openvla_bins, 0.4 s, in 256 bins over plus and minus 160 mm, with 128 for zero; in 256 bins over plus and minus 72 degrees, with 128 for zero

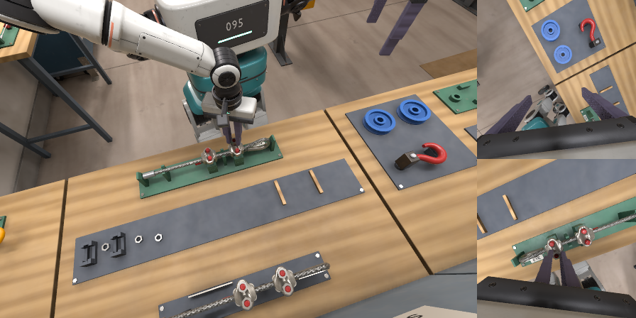R -14 -60 663, 6 48 88, -97 -18 16, 18. L 362 -324 554, 4 48 88, -6 88 -48, 128. Base. Camera 646, -5 -48 -87

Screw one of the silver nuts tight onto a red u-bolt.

128 128 128 128 128 128 56 128 128 128 128 128 128 255 128 128 128
